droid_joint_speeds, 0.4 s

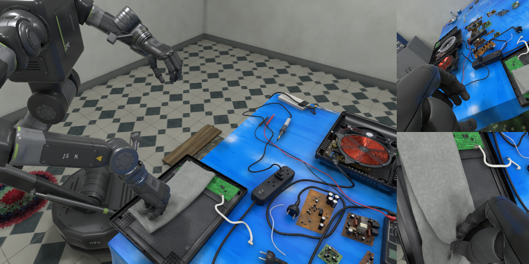R joints 6 87 -37 107 59 -41 40, 337 -466 37, -27 3 -96, 95 -13 -28, 0, tips 18 39 126, 22 55 127, 3 50 126, -13 47 121, -28 49 110. L joints 58 3 -63 117 20 -93 47, 403 -132 266, 21 -15 -97, -79 56 -26, 28, tips 15 -25 124, 21 -68 125, 4 -68 125, -12 -69 122, -28 -71 109. Torso joints 266. Camera 428 -914 667, 8 77 -63, 99 -10 0

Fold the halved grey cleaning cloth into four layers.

[-0.01, -0.01, -0.01, 0.00, -0.01, 0.01, -0.01, 1.00, 0.000, 0.000, 0.000, 0.000, 0.000, 0.000, 0.000, 0.000, 0.000, 0.000, 0.000, 0.000, 0.000, 0.000, 0.000, 0.00, 0.00, 0.00, 0.00, 0.00, 0.00, 0.00, 0.70, 0.000, 0.000, 0.000, 0.000, 0.000, 0.000, 0.000, 0.000, 0.000, 0.000, 0.000, 0.000, 0.000, 0.000, 0.000, 0.000]
